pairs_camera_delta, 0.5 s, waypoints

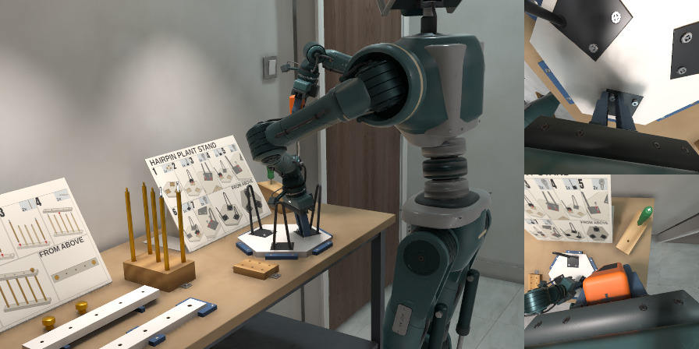R 110 -189 2032, -25 91 34, 34 -25 91, 42. L 126 168 1876, 24 92 31, -41 -20 89, 14. Base. Camera 647, -4 -97 -24

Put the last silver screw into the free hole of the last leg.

R: position x=+0 y=+0 z=-2 rotation rx=+0.1 ry=-0.6 rz=+0.3 grip=-10 | L: position x=-2 y=-21 z=-7 rotation rx=-0.3 ry=+0.6 rz=+0.3 grip=+46 | base forward=+0 left=+0 turn_left=+0.0
